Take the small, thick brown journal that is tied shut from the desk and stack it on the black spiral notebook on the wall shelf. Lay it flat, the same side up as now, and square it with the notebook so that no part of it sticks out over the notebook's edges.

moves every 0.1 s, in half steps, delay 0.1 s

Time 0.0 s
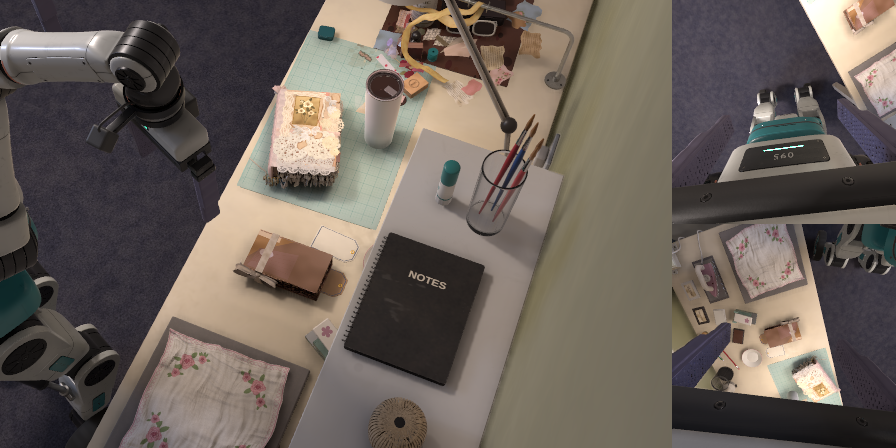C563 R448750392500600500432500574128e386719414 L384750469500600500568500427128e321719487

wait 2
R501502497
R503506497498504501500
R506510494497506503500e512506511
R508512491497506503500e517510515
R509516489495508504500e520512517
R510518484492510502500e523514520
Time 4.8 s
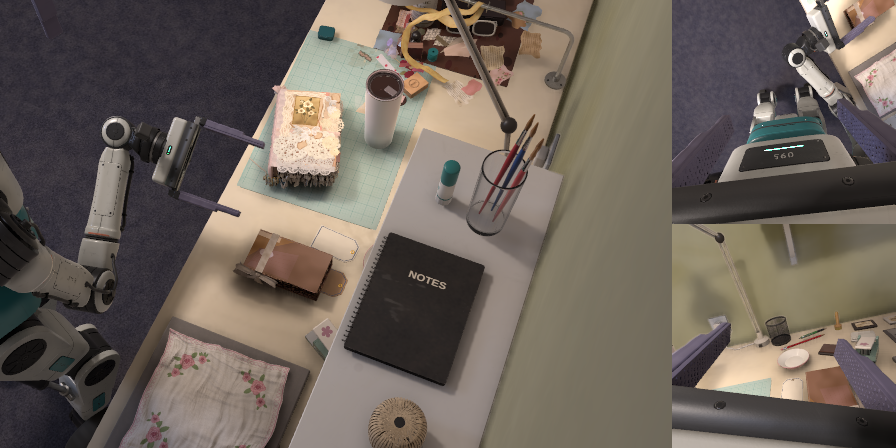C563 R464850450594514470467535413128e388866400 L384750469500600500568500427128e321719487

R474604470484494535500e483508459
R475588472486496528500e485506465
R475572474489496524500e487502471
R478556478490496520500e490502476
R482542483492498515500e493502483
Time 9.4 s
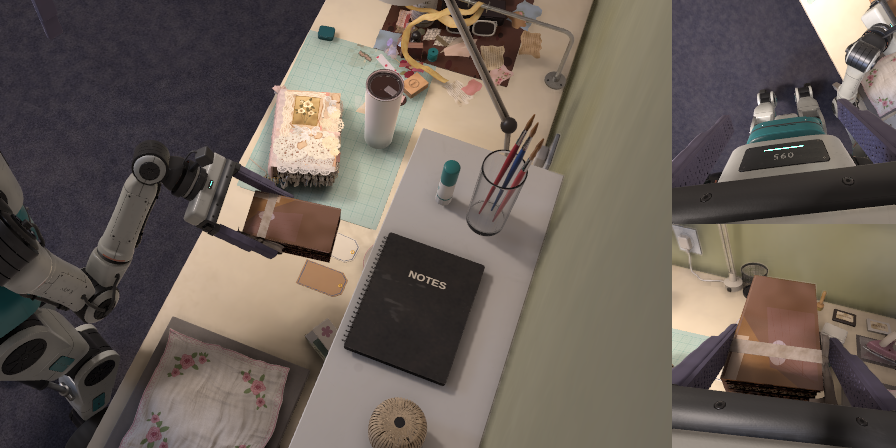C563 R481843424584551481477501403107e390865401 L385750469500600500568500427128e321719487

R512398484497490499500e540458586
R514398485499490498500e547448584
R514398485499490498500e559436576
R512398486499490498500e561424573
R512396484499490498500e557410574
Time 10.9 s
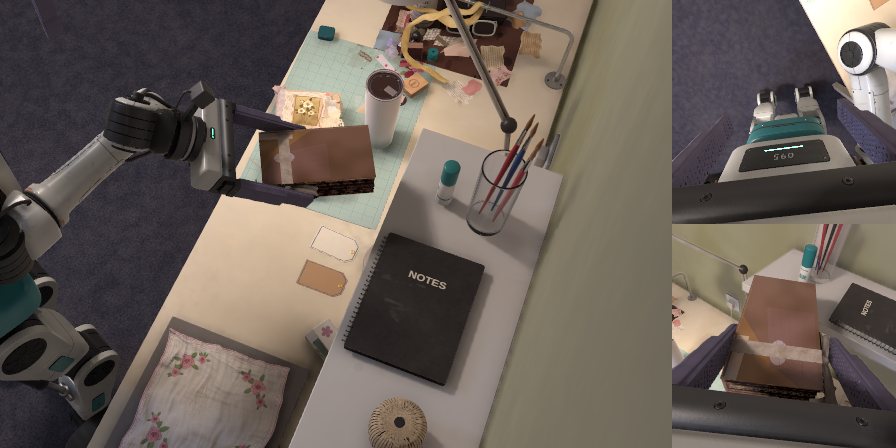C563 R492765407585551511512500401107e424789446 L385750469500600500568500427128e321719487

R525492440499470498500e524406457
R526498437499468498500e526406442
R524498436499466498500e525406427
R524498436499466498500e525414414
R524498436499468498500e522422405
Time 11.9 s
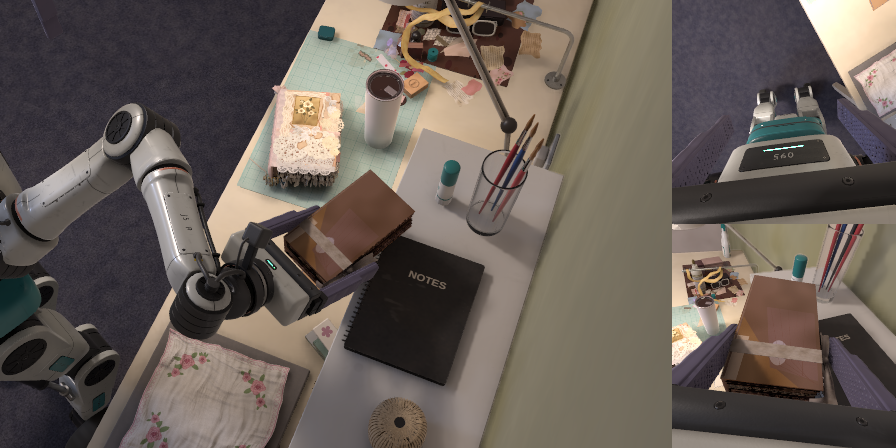C563 R506763375563551558568500426107e435745403 L385750469500600500568500427128e321719487

R505498484499492498500e497488463
R502498493501496497500
R499498498502500499500
hold
hold
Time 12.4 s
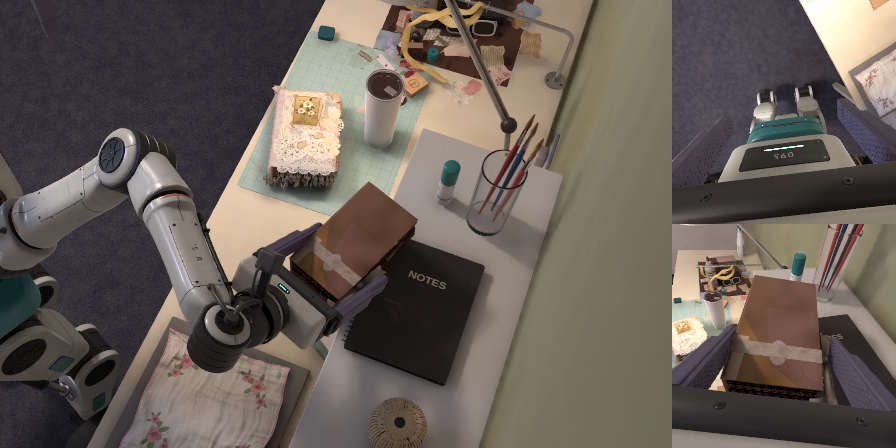C563 R507763370559550563573500432107e435742394 L384750469500600500568500427128e321719487

hold
R507502496
R518508490e499496484
R531516484e495490470
R540520479e495490458
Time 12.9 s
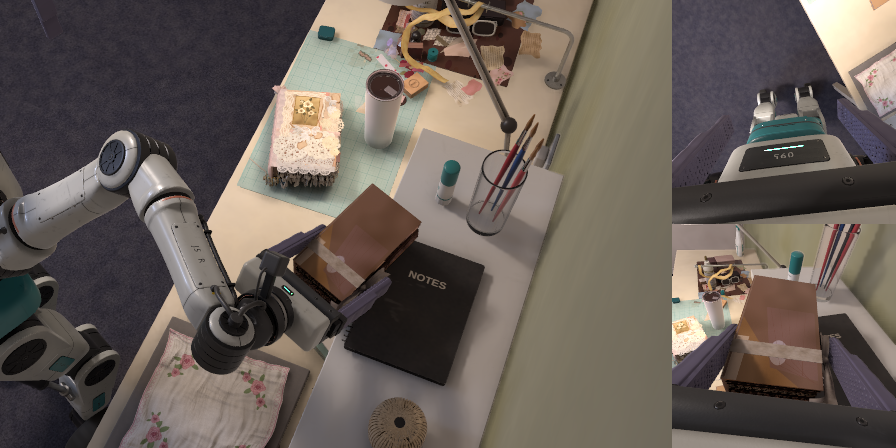C563 R509764369559551563573500432107e435742392 L385750469500600500568500427128e321719487

R543524476e498496454
R540526479e502502460
R529524485e506508473
R518522490
R507520496
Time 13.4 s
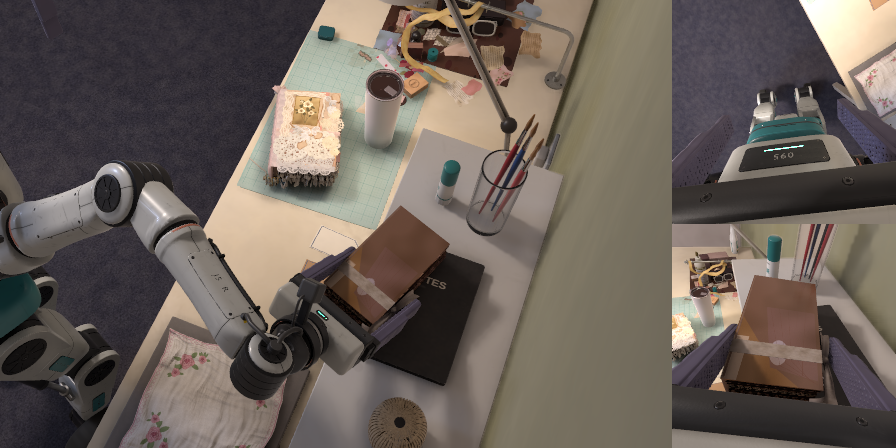C563 R519771364559550563573500432107e435742382 L385750469500600500568500427128e321719487

R502516499
R500508500
R500504500
hold
hold
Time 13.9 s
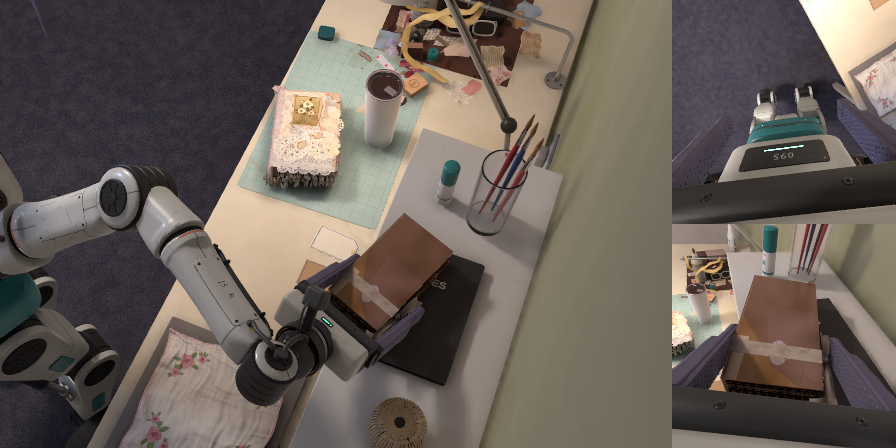C563 R521774364559551563573500432107e436743381 L384750469500600500568500427128e321719487

R500500500
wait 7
R500500500500500500521
hold
hold
hold
hold
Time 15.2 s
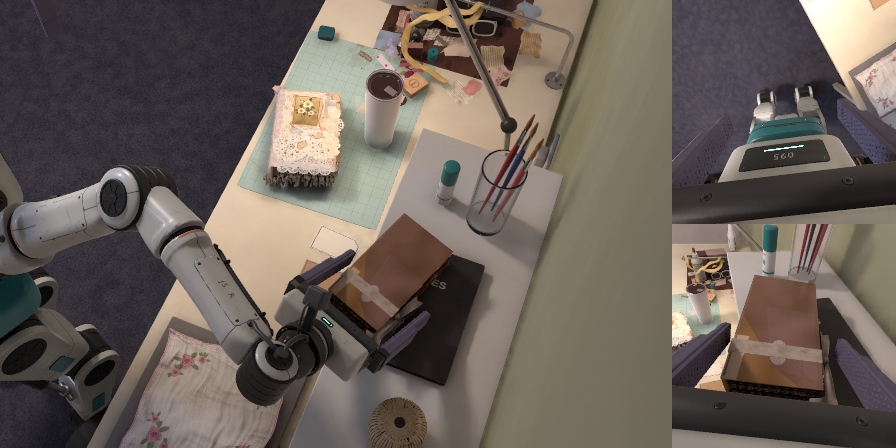C563 R521774364559551563573500432128e436743381 L384750469500600500568500427128e321719487

R496502495
R492504488
R485504478502504499500
R476504470502508499500e483478493
R468502466500512500500e475470501
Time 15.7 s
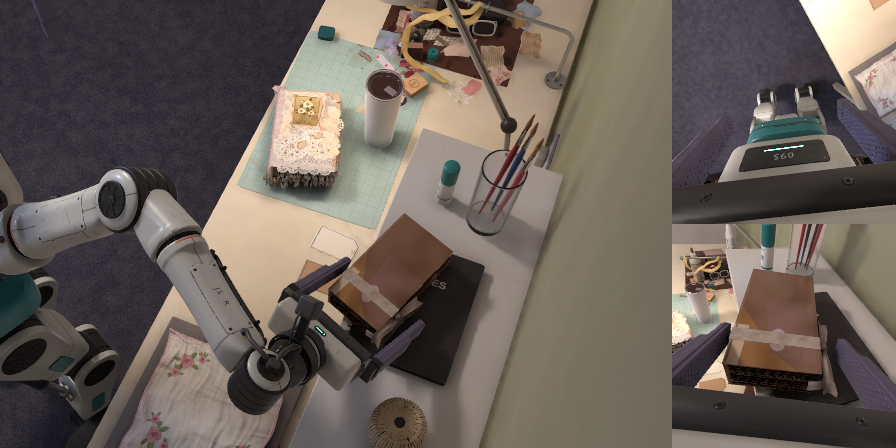C563 R518775360560550562572501430128e436743381 L385750469500600500568500427128e321719487

R466502465500518500500
R468502466500526500500
R472502471500530500460
R471500480498530501460
R473500488498528501460
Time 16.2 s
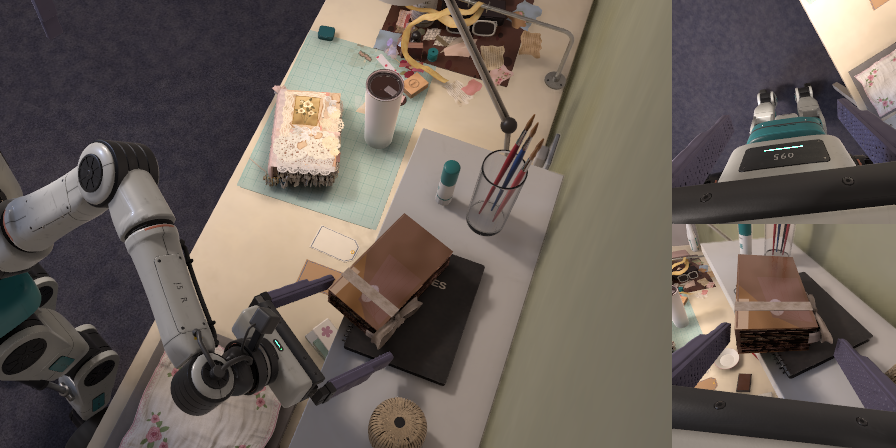C563 R509776351573549547554500416128e431736386 L384750469500600500568500427128e321719487

R477500499501524502500
R482500510501518502500
R486500515500514500500
R488502514500510500464
R492500509500506500500
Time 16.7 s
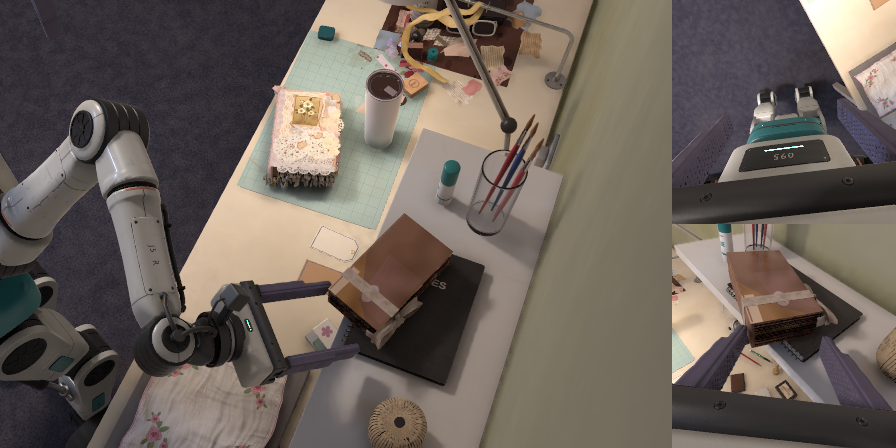C563 R504776352581549532537500407079e427734401 L384750469500600500568500427128e321719487

R499500503501504502500
R503500497
R506498494
R508498491
R509498489
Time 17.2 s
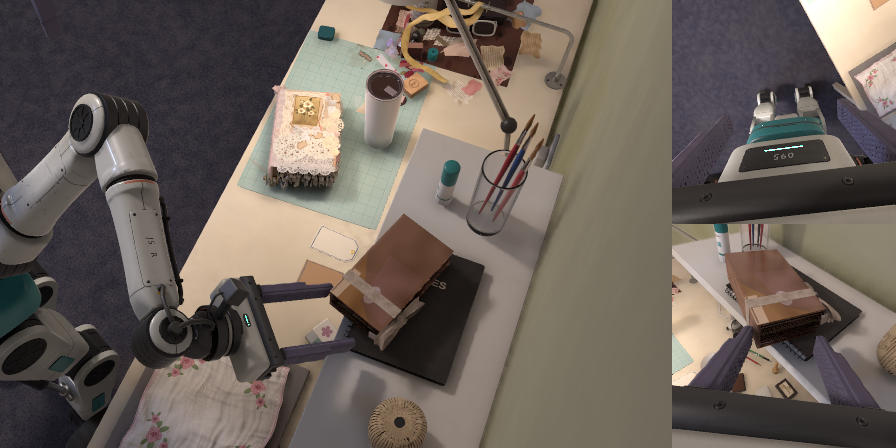C563 R504775352581550530535501406075e426735403 L384750469500600500568500427128e321719487

R509498489
R508498491
R508498491
R507498489
R507500489
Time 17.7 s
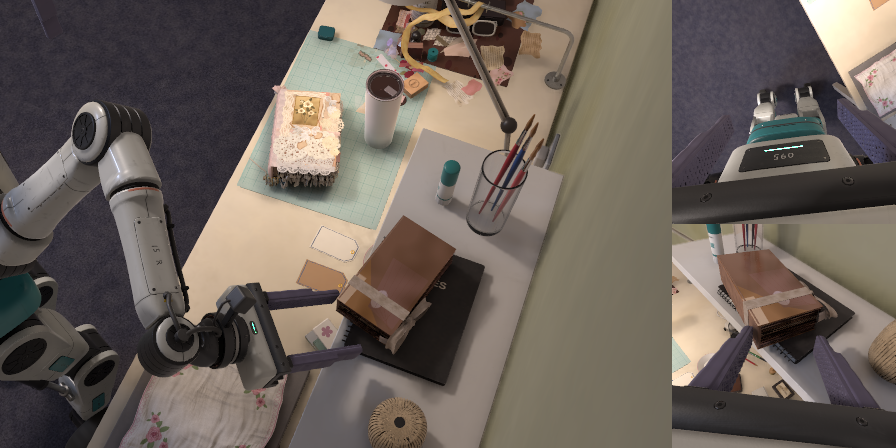C563 R506775349581550530535501406075e427735400 L384750469500600500568500427128e321719487

R510500491
R510498491
R508498491
R508498491
R510498491
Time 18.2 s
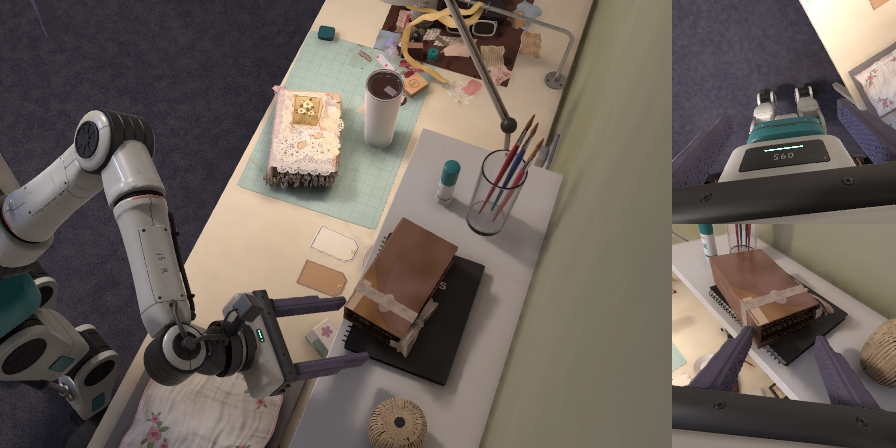C563 R508774347581550530535501406075e428735397 L384750469500600500568500427128e321719487

R510498491
R508498491
R508498491
R510498491
R510498493
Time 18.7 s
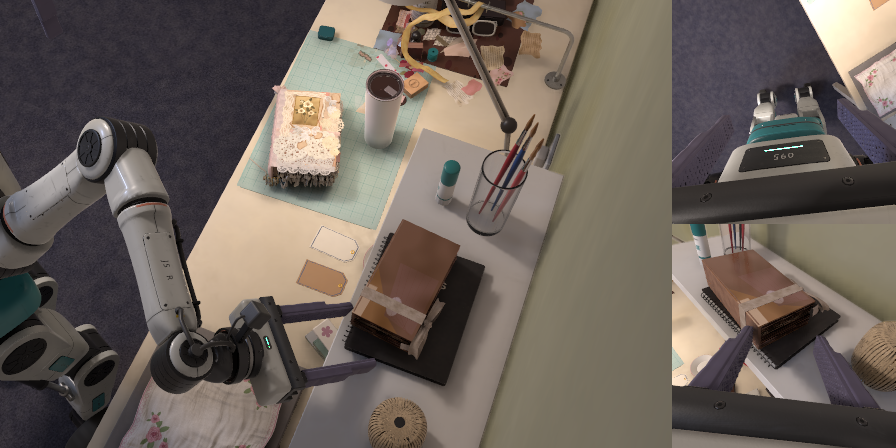C563 R511774344581550530535501406075e429736394 L384750469500600500568500427128e321719487

R510498493
R510500491
R510498491
R508498493
R509498495
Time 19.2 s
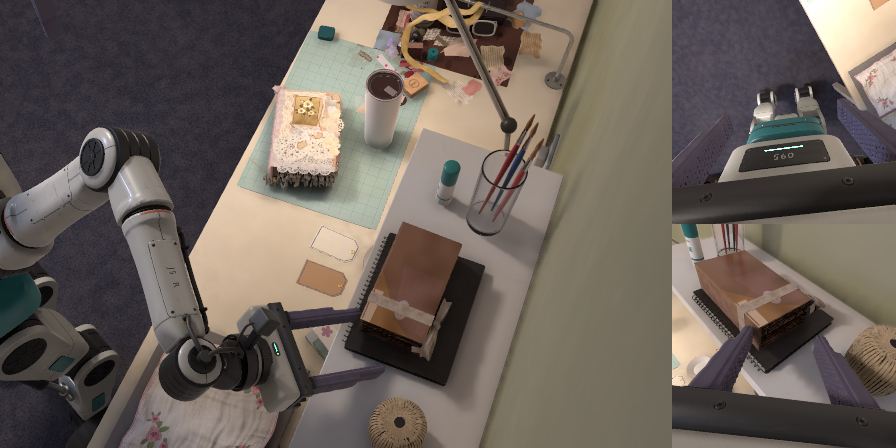C563 R513773342581550530535501406075e431737392 L384750469500600500568500427128e321719487

R507500496
R503500497
R501500497
hold
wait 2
R492500502499502498500
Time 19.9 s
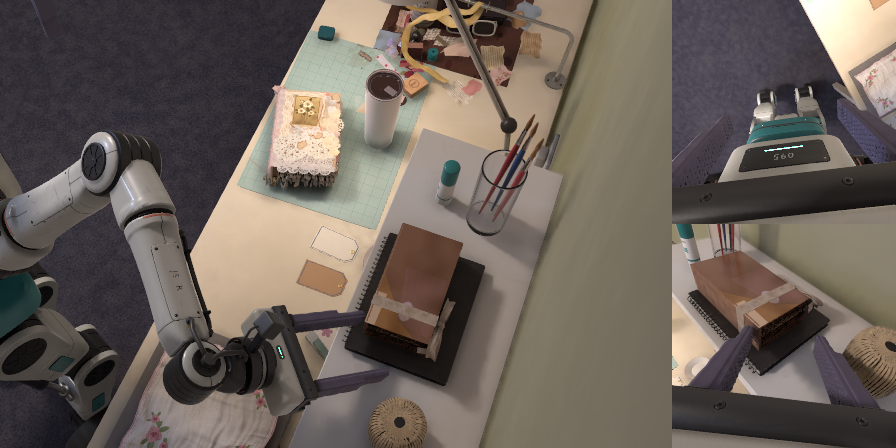C563 R515773341581550530535501406075e431737390 L384750469500600500568500427128e321719487

R485498505499504498500
R489498504e508512518
Re526532515
Re533540511
Re532542509
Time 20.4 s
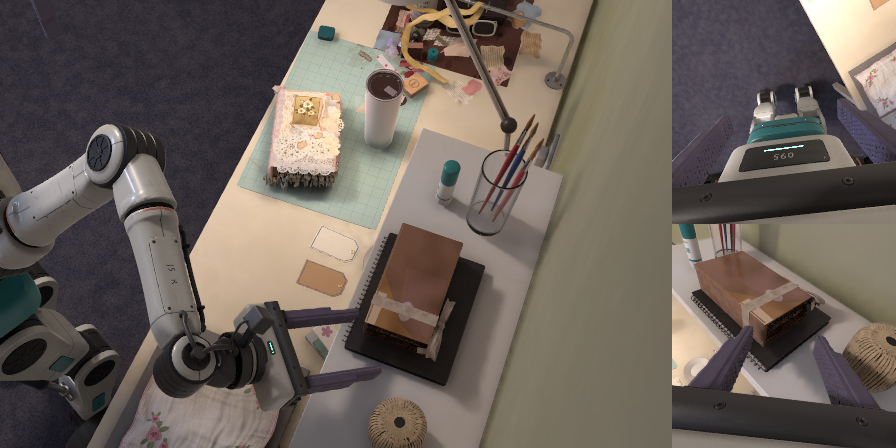C563 R512773342582549528533500405075e433740394 L384750469500600500568500427128e321719487

R489500504500504500460e521534521
R467496517500512500460e500514548
R456494533500518500460e486506576
R460496546498524501500
R479500559499528503460
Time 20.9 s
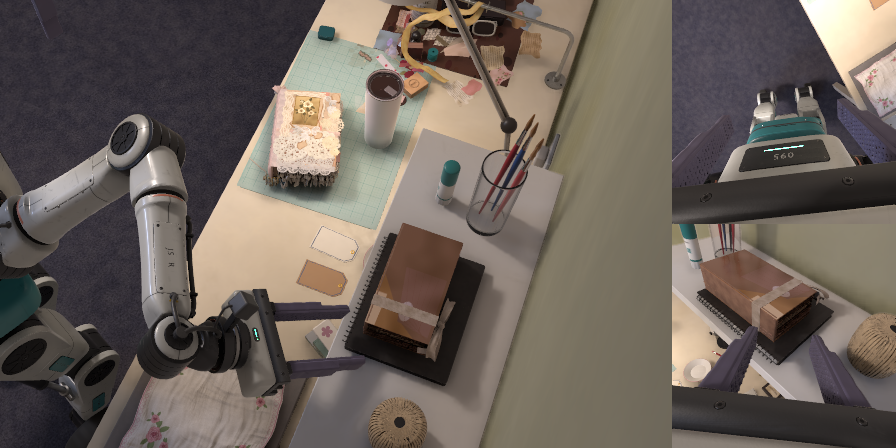C563 R507772345584549521525500403054e436747405 L384750469500600500568500427128e321719487

R504502572501528502465
R521502579500530500500
R526502582500530500500
R528500581501530502500
R528500581501530502500
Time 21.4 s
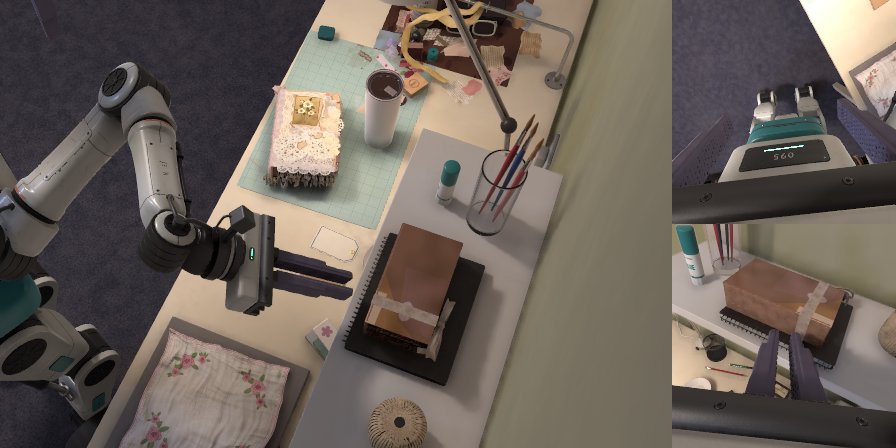C563 R507772365587549497497499400003e426760436 L384750469500600500568500427128e321719487

R528500581500530500500e457574562
R528500581499530498500e476592543
R529502579502528499500e496598522
R531504572502528499500e509582503
R535504552502526499500e517558493
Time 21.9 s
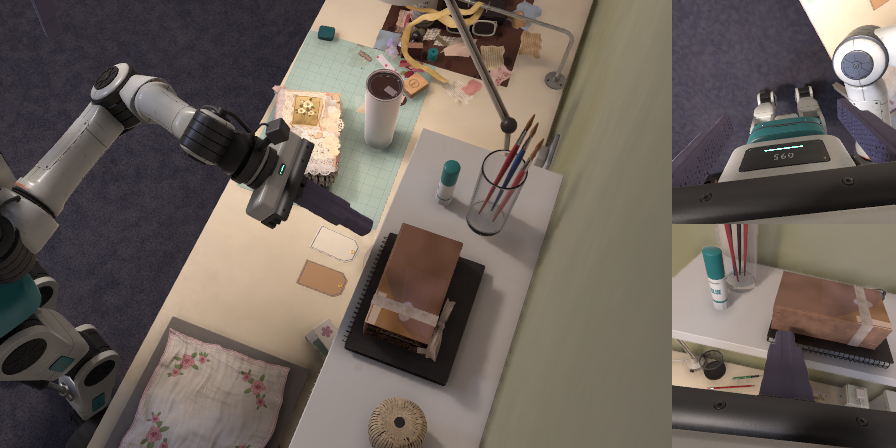C563 R515772388582550472469499405000e418783450 L384750469500600500568500427128e321719487

R542504527502522499500e526530483
R549504501502518499500
R556504484502516499500
R557504476499514498500
R555504474499512498500
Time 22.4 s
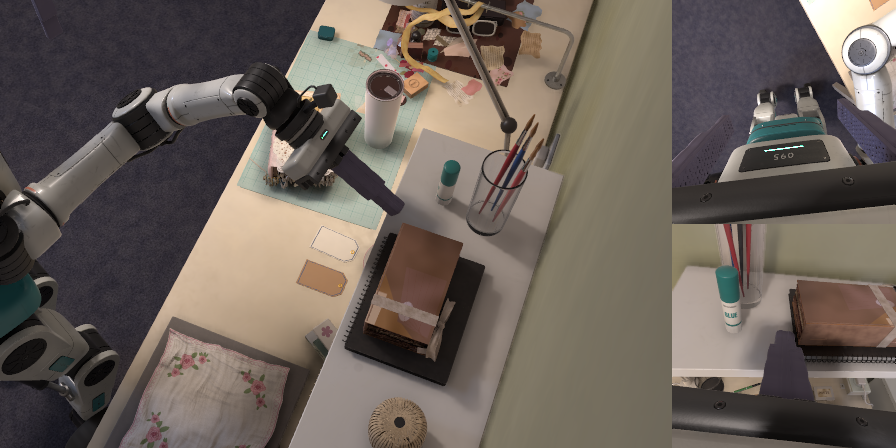C563 R528774393574550456449499414000e426790445 L384750469500600500568500427128e321719487

R547504475502510499500
R534504475502506499500
R522502478499502498500
R512500484
R503498489500500500500
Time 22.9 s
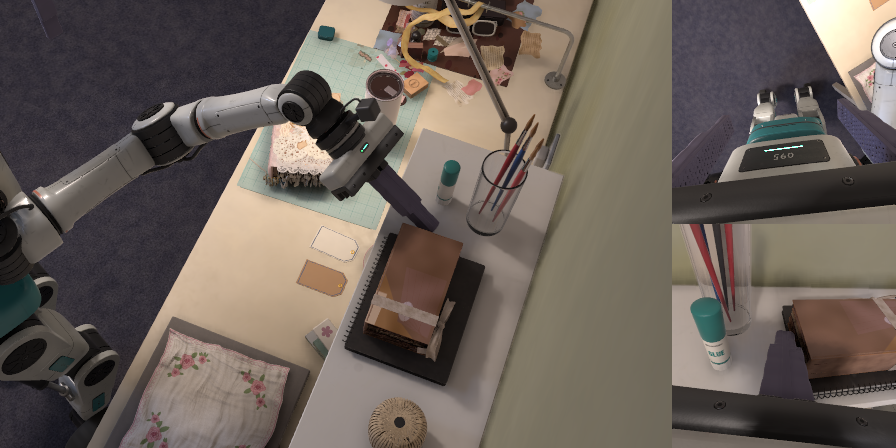C563 R539775386570550450442500419000e434787436 L384750469500600500568500427128e321719487

R499498490
R498498492
R498500492
R498500494
R497500497
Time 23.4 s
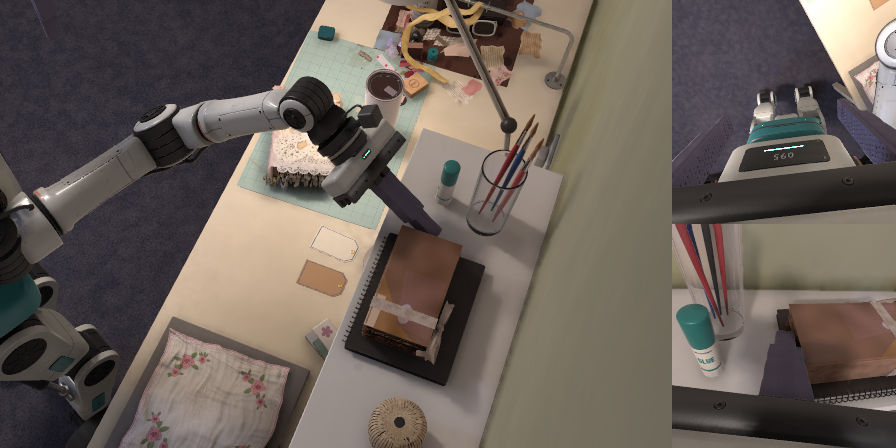C563 R539774384570550450442500419000e435787435 L384750469500600500568500427128e321719487

hold
R499500498
hold
hold
R497498505
R493494513
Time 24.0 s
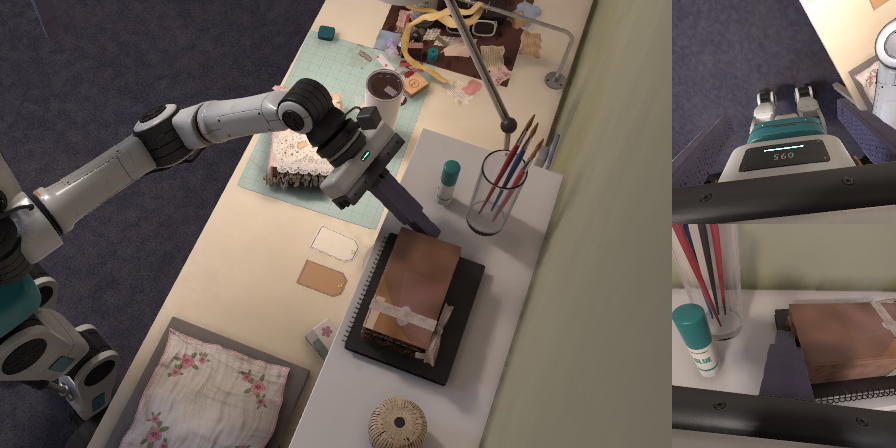C563 R539774383570550450442500419000e434787435 L384750469500600500568500427128e321719487

R484490524
R471486534
R453482544
R440478548500500500540
R434474550500500500540
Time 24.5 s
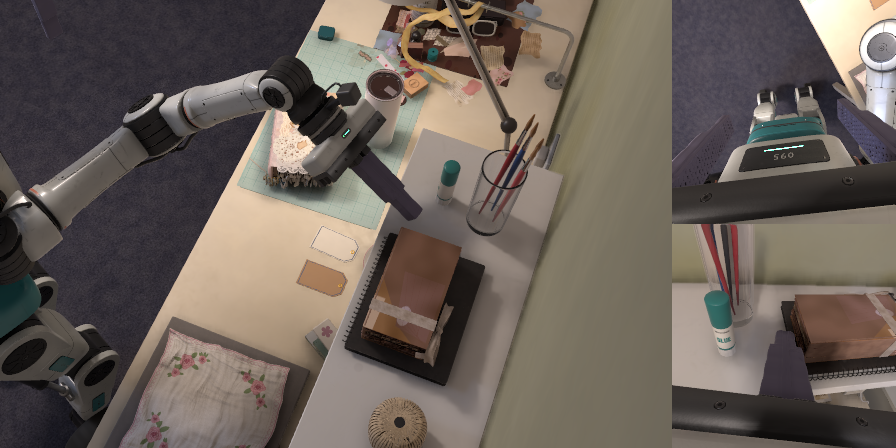C563 R530770392571550450442500418000e430787441 L385750469500600500568500427128e321719487

R432474549500500500540
R435476546501500502540e463506528
R442480541501502502540e481514514
R459486530501502502540e497518503
R474492519500500500540e503516497
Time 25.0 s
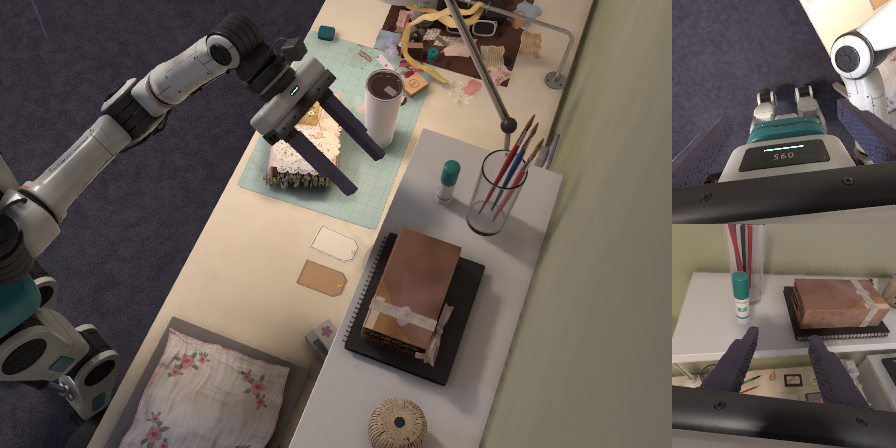C563 R513764405571550450442500418073e420789449 L384750469500600500568500427128e321719487

R488496508500500500540e505510496
R497500503501500502526e503504497
R502498499e500496500
Re500498500
R500500500
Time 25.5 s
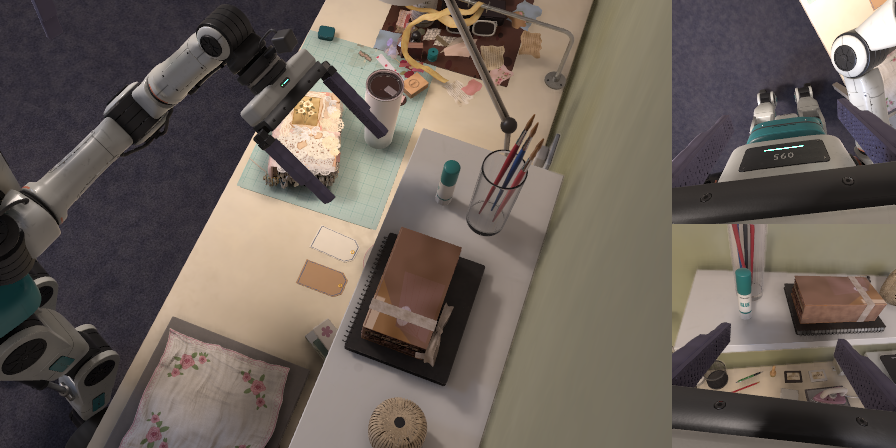C563 R510763406571550450442500418128e420791449 L384750469500600500568500427128e321719487

hold
hold
hold
hold
hold
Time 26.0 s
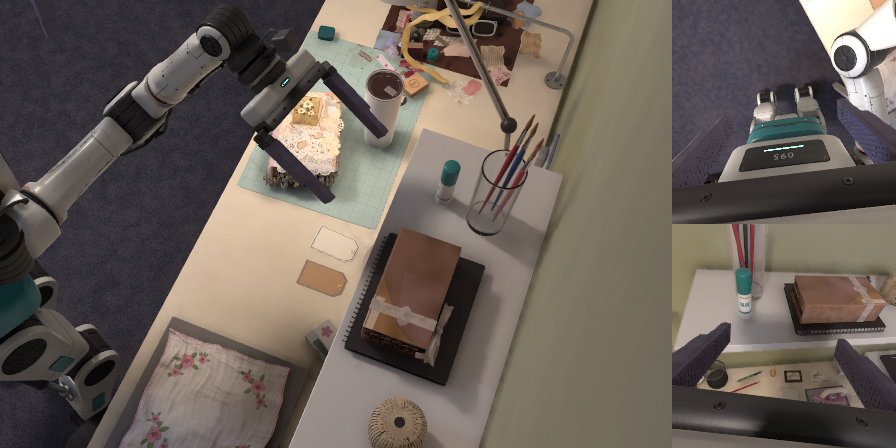C563 R510763406570550450442500418128e420790449 L384750469500600500568500427128e321719487

hold
hold
hold
hold
hold
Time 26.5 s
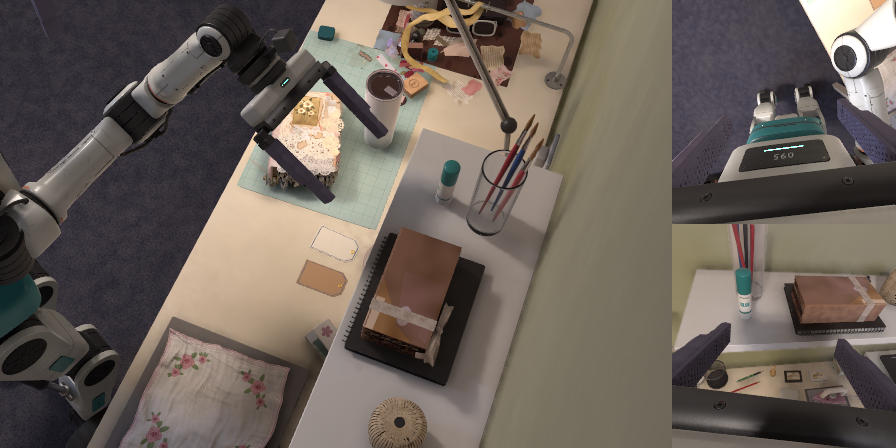C563 R510763406570550450442500418128e420790449 L384750469500600500568500427128e321719487

done
